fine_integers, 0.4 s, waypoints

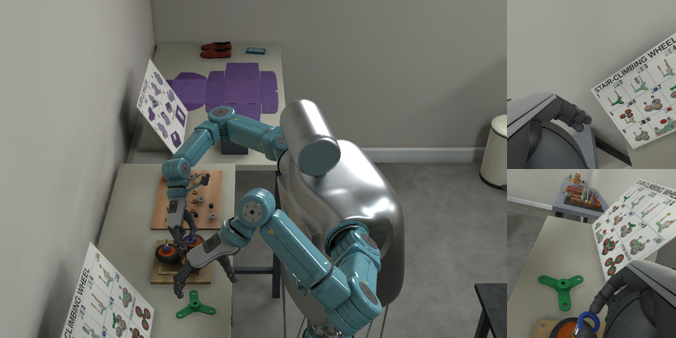R 409 -168 106, -31 28 -91, 67 74 0, 11, tips 18 28 106, 18 63 108, 7 45 65. L 464 328 423, 0 0 -100, -100 0 0, 96, tips 15 12 123, 21 -106 124, 4 -106 125. Base. Camera 668 1327 1437, -24 -78 -58, -96 29 0
40908,-16814,10646,-9844,-25417,-2135,1080,1765,2807,10635,1792,6320,10813,669,4453,6507,46407,32752,42257,-22220,22209,2,9600,1520,1198,12310,2116,-10569,12423,409,-10624,12529,0,0,0

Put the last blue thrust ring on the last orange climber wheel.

40893,-15169,10430,-9279,-25603,-2009,735,1699,2954,10496,1860,5931,10627,670,4460,6638,46374,32757,42276,-22223,22213,-4,9600,1520,1198,12310,2116,-10569,12423,409,-10624,12528,-1,-9,-2
